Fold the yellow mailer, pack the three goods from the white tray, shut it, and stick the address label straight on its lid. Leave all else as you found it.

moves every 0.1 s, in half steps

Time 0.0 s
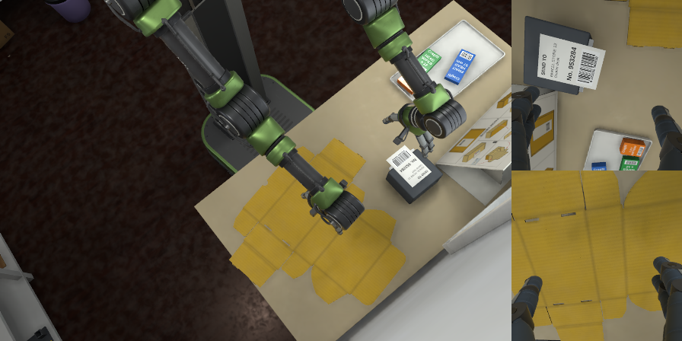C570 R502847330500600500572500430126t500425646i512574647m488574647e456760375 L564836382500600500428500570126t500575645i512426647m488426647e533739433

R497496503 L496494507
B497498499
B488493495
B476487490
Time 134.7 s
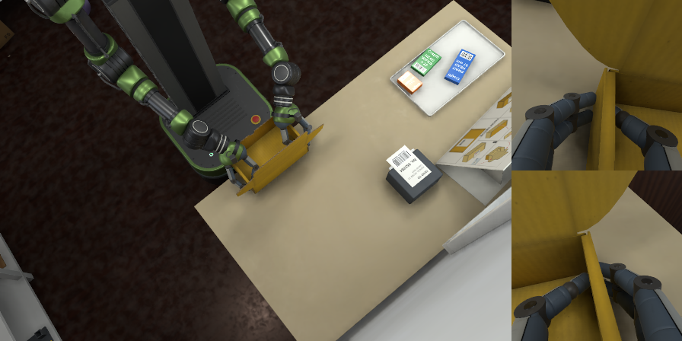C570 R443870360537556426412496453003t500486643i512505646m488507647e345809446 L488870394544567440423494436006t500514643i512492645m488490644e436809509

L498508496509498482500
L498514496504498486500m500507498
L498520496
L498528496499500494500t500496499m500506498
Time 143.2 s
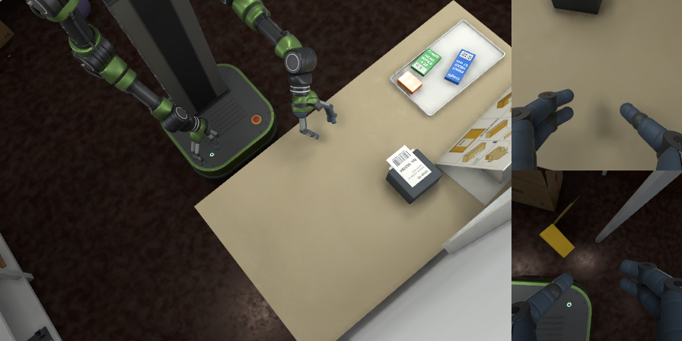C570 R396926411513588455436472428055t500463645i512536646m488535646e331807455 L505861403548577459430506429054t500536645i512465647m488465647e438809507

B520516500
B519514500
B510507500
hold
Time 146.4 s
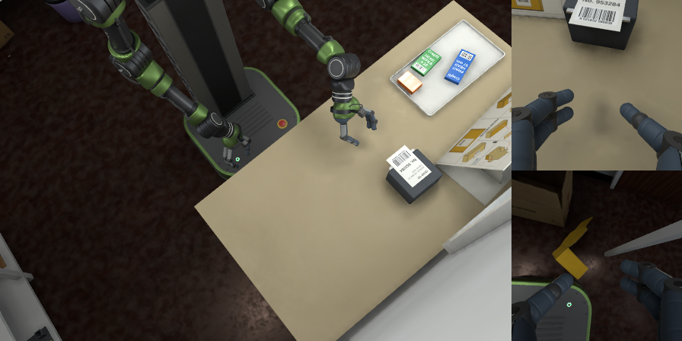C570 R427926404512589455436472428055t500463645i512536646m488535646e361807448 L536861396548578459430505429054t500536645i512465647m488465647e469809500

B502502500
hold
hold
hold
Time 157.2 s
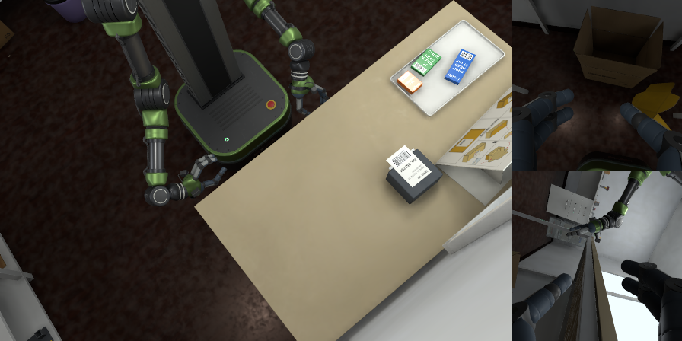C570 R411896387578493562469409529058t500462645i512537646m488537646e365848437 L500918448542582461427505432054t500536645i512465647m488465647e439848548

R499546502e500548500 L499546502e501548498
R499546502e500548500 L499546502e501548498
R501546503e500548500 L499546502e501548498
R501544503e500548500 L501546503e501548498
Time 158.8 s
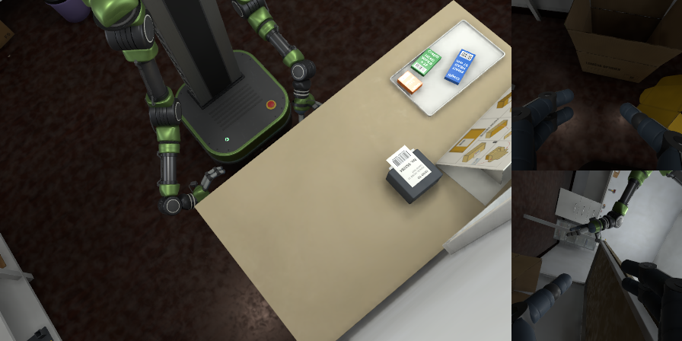C570 R411930387578493562469409529058t500462645i512537646m488537646e364883437 L500952447542582461427505432054t500536645i512465647m488465647e439884548

R499546502e500548500 L499548502e500550500
R499546502e500548500 L499548502e500548500
R501546503e500548500 L499544502e500548500
R502546501e500548500 L501546503e501548498
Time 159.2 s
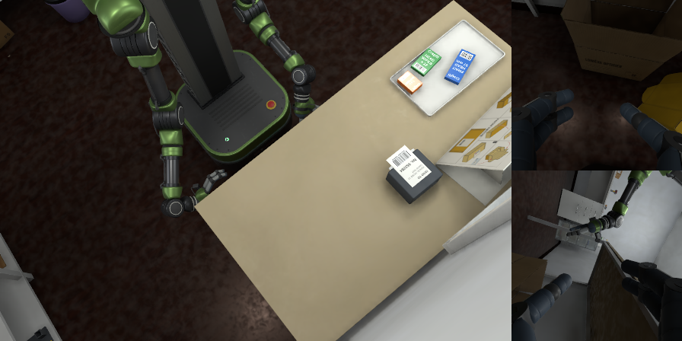C570 R411940387578493562469409529058t500462645i512537646m488537646e365892437 L500962448542582461427505432054t500536645i512465647m488465647e439892548

R501546503e500548500 L501546503e501548498
R499544502e500548500 L500546500e501548498
R499540502e499548502 L500540500e500548500
R500534500e499550504 L500534500e499548502
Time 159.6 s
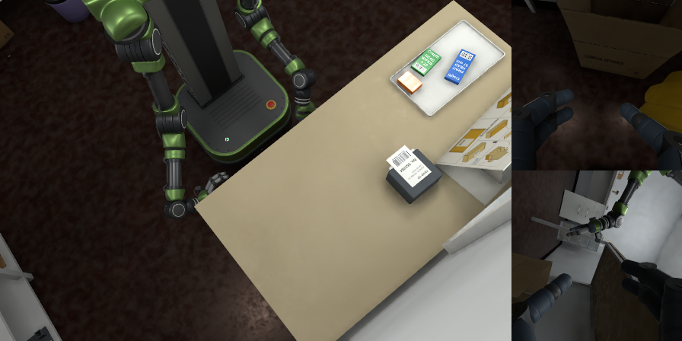C570 R411948387578493562469409529058t500462645i512537646m488537646e365900437 L500970447542582461427505432054t500536645i512465647m488465647e439901548

R500528500e501540503 L499528502e499540502
R499520502e500526500 L499520502e500526500
R499512502e500512500 L499512502e501512498
hold
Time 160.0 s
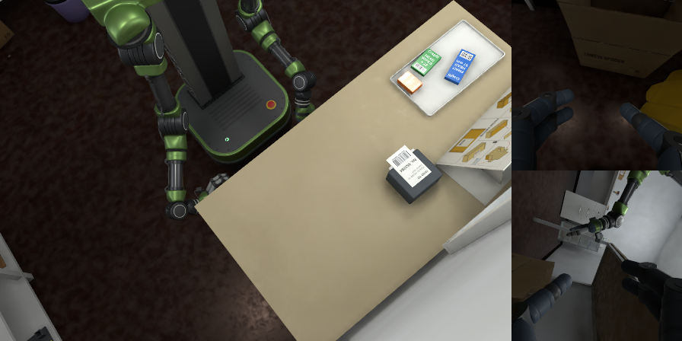C570 R411951387578493562469409529058t500462645i512537646m488537646e365906437 L500973448542582461427505432054t500536645i512465647m488465647e439906548

hold
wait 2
R502504501 L500504500
R502512501e500514500 L500512500e501514498
R501522503e500526500 L500524500e501526498
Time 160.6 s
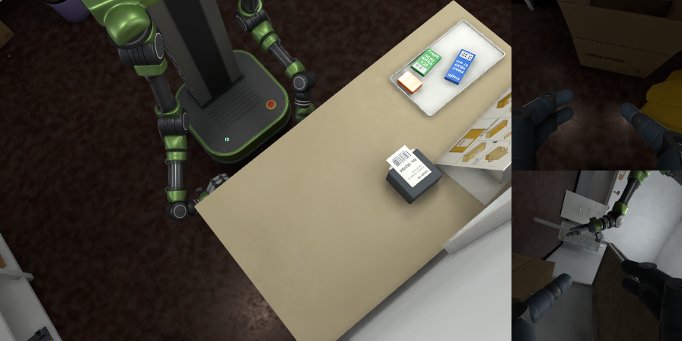C570 R411952387578493562469409529058t500462645i512537646m488537646e365907437 L500974447542582461427505432054t500536645i512465647m488465647e439907548

R499534502e500538500 L501534503e500538500
R499542502e501544498 L501544503e501544498
R500552500e501546496 L499554502e501548498
R500558500e500546493 L500560500e502550497
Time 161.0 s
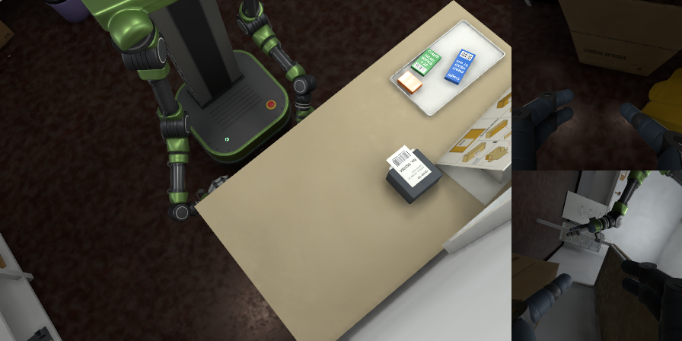C570 R411958387578493562469409529058t500462645i512537646m488537646e365914437 L500981448542582461427505432054t500536645i512465647m488465647e439915548

R500556500e499546494 L500556500e502550497
R499550502e499548497 L500550500e501550498
R499546502e500548500 L499546502e500550500
R499548502e500548500 L499548502e500548500
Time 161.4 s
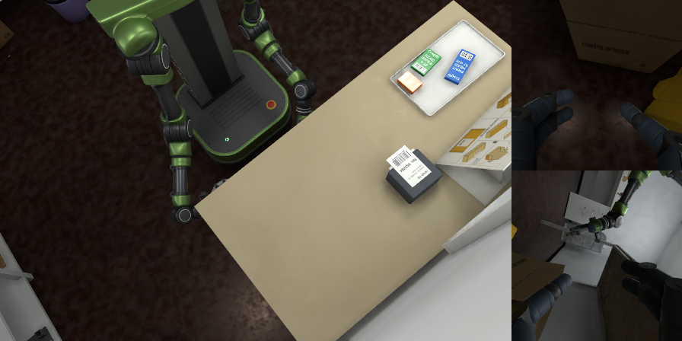C570 R411970387578493562469409529058t500462645i512537646m488537646e365923437 L500992448542582461427505432054t500536645i512465647m488465647e439924548

R500546500e500548500 L499546502e500548500
R500548500e501548498 L500548500e501550498
R502546501e500550500 L502546501e501550498
R501548503e500550500 L502548501e501550498
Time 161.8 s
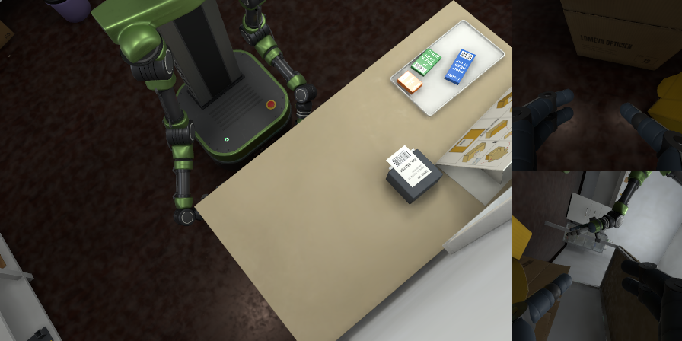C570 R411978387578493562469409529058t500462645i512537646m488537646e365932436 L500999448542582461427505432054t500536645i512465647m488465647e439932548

R501546503e500550500 L500546500e500550500
R499548502e501548498 L500550500e501550498
R500546500e500548500 L500548500e500548500
R500548500e499548497 L499548502e500548500
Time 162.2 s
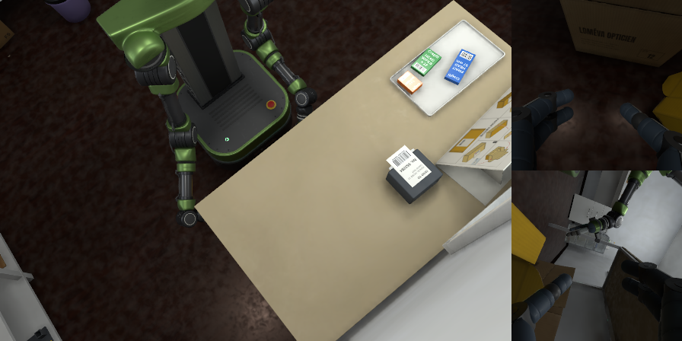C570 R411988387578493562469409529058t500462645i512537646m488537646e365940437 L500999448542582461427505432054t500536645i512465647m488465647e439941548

R500546500e500548500 L499544502e500548500
R499546502e500548500 L499546502e500548500
R499546502e500548500 L500546500e501548498
R499544502e500548500 L500546500e501548498
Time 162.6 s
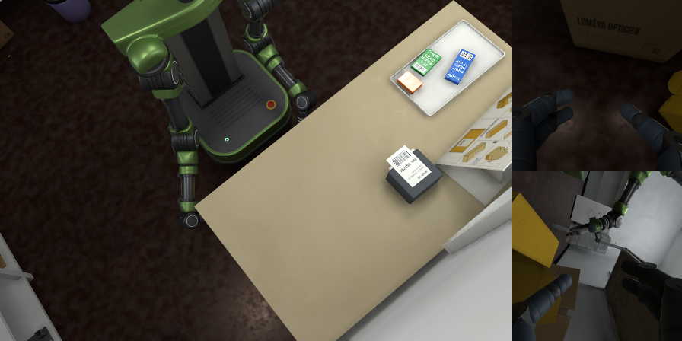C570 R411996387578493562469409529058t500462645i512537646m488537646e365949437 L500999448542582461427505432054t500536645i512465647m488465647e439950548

R500546500e500548500 L500546500e501548498
R500544500e500548500 L500546500e500548500
R500548500e501548498 L500548500e500548500
R500546500e500548500 L500546500e500548500
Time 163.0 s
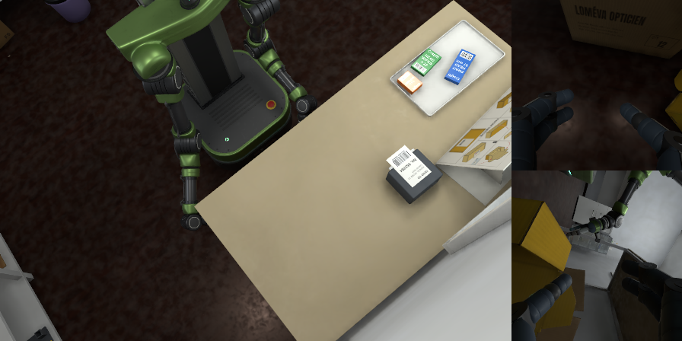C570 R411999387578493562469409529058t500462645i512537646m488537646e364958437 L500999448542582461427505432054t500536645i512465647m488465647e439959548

R502544501e500550500 L499544502e500548500
R502536501e501550506 L501536503e497548501
R499526502e501540506 L501526503e497538501
R499514502e501524503 L500514500e500522500
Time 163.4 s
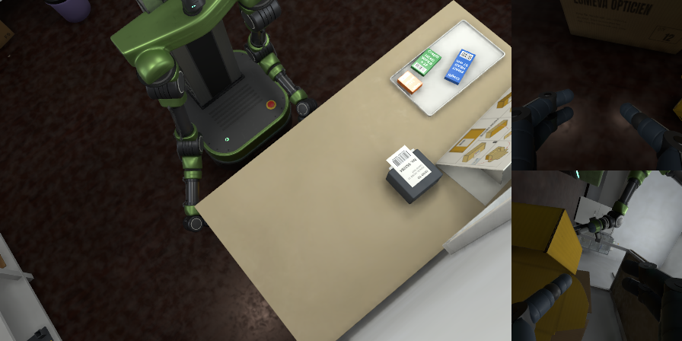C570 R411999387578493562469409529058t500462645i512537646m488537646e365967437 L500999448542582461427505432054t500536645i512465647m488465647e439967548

hold
hold
R500500500
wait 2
R513516502
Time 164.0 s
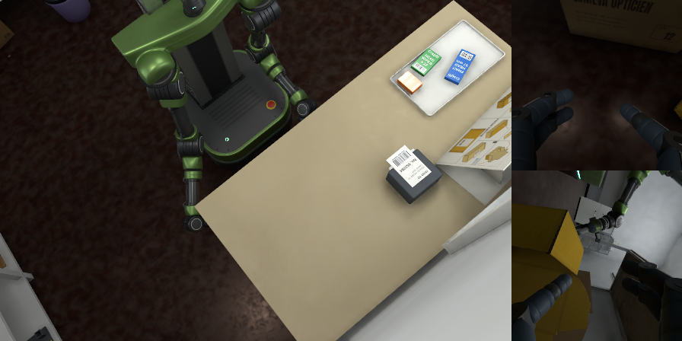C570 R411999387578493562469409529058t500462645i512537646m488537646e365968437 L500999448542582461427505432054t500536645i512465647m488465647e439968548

R527532506
R536544507
R539546507
R542542509
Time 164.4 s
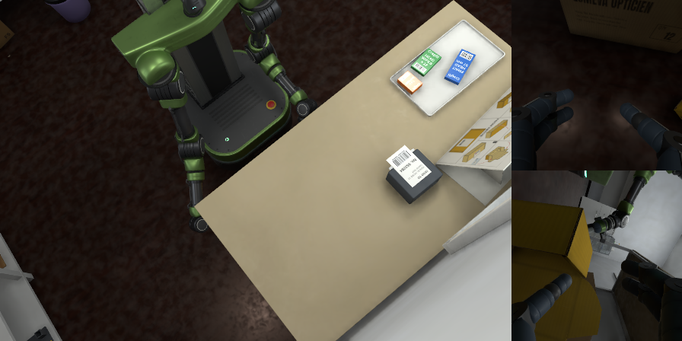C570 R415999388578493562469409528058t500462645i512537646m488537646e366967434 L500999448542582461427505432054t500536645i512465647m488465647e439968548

R543536514
R543520521
R543508529
R544498534
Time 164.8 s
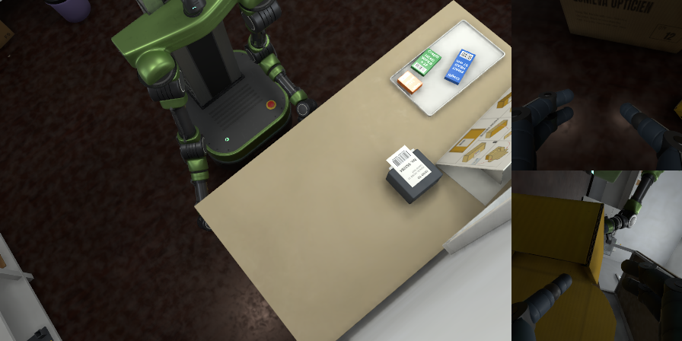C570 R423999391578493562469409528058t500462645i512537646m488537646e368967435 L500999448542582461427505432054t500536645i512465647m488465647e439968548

R542496535
R537494532
R531496525
R526496522
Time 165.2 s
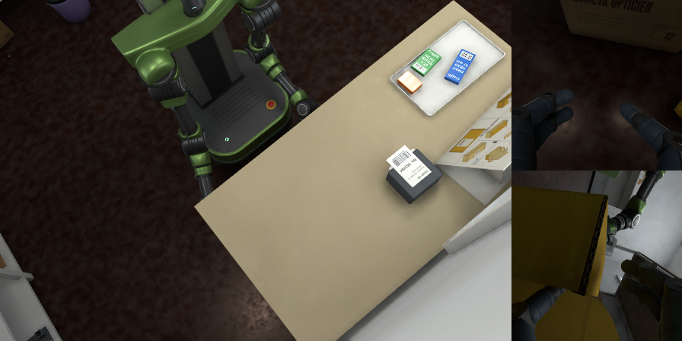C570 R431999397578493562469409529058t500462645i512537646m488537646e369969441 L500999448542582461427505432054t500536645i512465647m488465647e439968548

R523498520
R516498513
R508498506
hold
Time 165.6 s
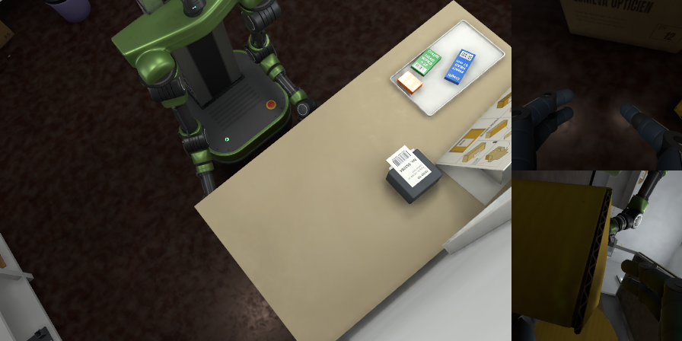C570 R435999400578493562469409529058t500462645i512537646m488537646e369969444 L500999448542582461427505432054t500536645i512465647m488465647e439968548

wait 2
Rt500505500i500495500m500495500
hold
Rt500505500m500495500
Rt500505500i500495500m500495500
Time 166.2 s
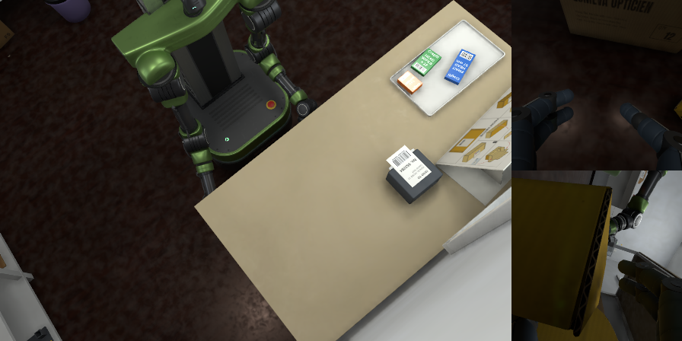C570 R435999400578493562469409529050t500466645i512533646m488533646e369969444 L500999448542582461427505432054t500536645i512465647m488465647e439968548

Rt500505500i500495500m500495500
Rt500505500m500495500
Rt500505500i500495500m500495500
Rt500505500i500495500m500495500
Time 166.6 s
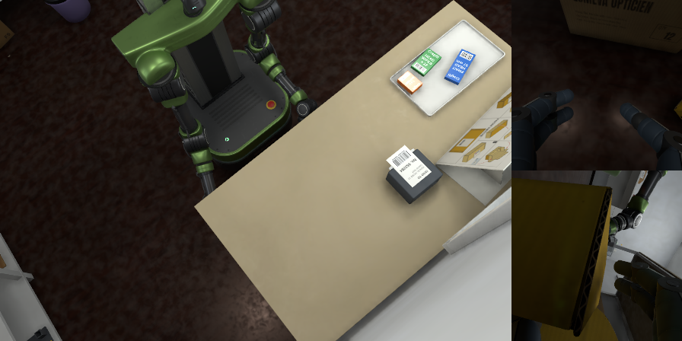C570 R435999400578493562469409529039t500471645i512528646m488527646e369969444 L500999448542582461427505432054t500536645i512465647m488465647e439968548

Rt500505500m500495500
Rt500505500i500496500m500495500
Rt500505500i500496500m500495500
Rt500504500i500496500m500495500
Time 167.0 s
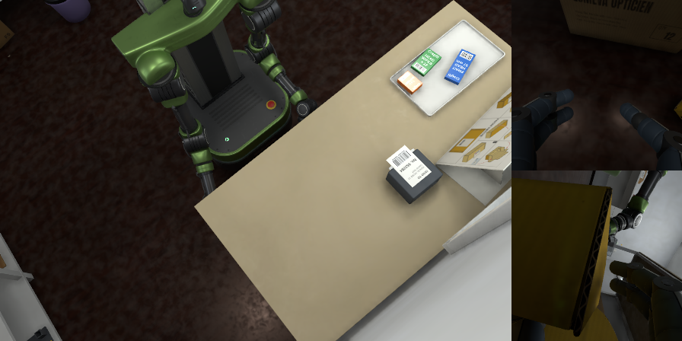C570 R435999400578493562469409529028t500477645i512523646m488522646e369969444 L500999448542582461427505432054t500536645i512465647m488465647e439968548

Rt500504500i500496500m500495500
Rt500504500i500496500m500495500
Rt500504500i500496500m500495500
Rt500504500i500496500m500495500
